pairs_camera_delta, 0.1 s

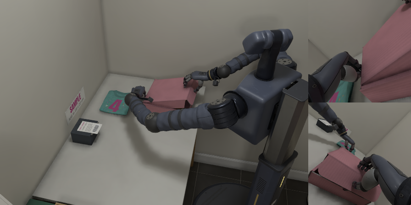R 210 -86 1877, -38 64 67, -88 -47 -4, 48, tips 15 14 125, 21 77 125, 4 77 125, -12 78 122, -27 80 109. L -64 -29 1948, 16 41 90, -13 91 -39, 0, tips 15 -41 124, 21 -51 126, 4 -49 125, -13 -51 122, -27 -53 109. Base. Camera 1264, 0 -77 -63

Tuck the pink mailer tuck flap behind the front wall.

R: position x=-4 y=+4 z=+5 rotation rx=+1.0 ry=-1.6 rz=+1.9 grip=-15 thumb thumb_x=+1 thumb_y=+5 thumb_z=+1 index index_x=+0 index_y=+0 index_z=+0 middle middle_x=+0 middle_y=+0 middle_z=+0 ring ring_x=+0 ring_y=+0 ring_z=+0 little little_x=+0 little_y=+0 little_z=+0 | L: position x=+1 y=+0 z=+0 rotation rx=+0.0 ry=+0.1 rz=+0.0 thumb thumb_x=+1 thumb_y=-9 thumb_z=-2 index index_x=-1 index_y=+5 index_z=-2 middle middle_x=+0 middle_y=+0 middle_z=-1 ring ring_x=+0 ring_y=+0 ring_z=+0 little little_x=+0 little_y=+0 little_z=+0 | base forward=+0 left=+0 turn_left=+0.0
